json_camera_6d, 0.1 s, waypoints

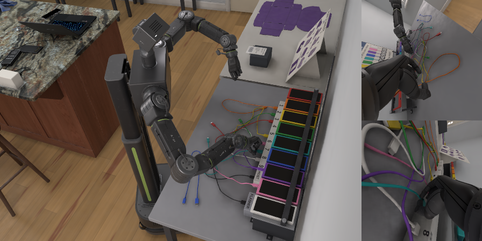R 369 148 1696, 61 69 38, 40 -69 61, 0, tips 14 28 91, 16 45 92, 6 36 62, -8 33 55, -18 33 50. L 304 -233 1908, 45 67 60, 17 -72 68, 15, tips 14 -20 91, 14 -59 92, 6 -37 62, -8 -34 56, -17 -33 50. Base. Camera 1370, -11 -69 -71
{"right": {"position": [0.369, 0.148, 1.696], "rotation": [-0.683, 0.220, 0.697, 0.397, -0.689, 0.606], "gripper": 0.000, "thumb": [0.014, 0.028, 0.091], "index": [0.016, 0.045, 0.092], "middle": [0.006, 0.036, 0.062], "ring": [-0.008, 0.033, 0.055], "little": [-0.018, 0.033, 0.050]}, "left": {"position": [0.304, -0.233, 1.908], "rotation": [-0.880, 0.202, 0.431, 0.165, -0.719, 0.676], "gripper": 0.015, "thumb": [0.014, -0.020, 0.091], "index": [0.014, -0.059, 0.092], "middle": [0.006, -0.037, 0.062], "ring": [-0.008, -0.034, 0.056], "little": [-0.017, -0.033, 0.050]}, "base": [0.000, 0.000, 0.000]}

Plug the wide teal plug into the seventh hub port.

{"right": {"position": [0.371, 0.147, 1.696], "rotation": [-0.683, 0.220, 0.697, 0.397, -0.689, 0.606], "gripper": 0.000, "thumb": [0.014, 0.031, 0.090], "index": [0.016, 0.043, 0.091], "middle": [0.006, 0.037, 0.062], "ring": [-0.008, 0.033, 0.055], "little": [-0.017, 0.033, 0.049]}, "left": {"position": [0.304, -0.233, 1.908], "rotation": [-0.879, 0.203, 0.431, 0.166, -0.718, 0.677], "gripper": 0.015, "thumb": [0.014, -0.020, 0.091], "index": [0.014, -0.059, 0.091], "middle": [0.006, -0.037, 0.062], "ring": [-0.008, -0.034, 0.055], "little": [-0.018, -0.033, 0.050]}, "base": [0.000, 0.000, 0.000]}
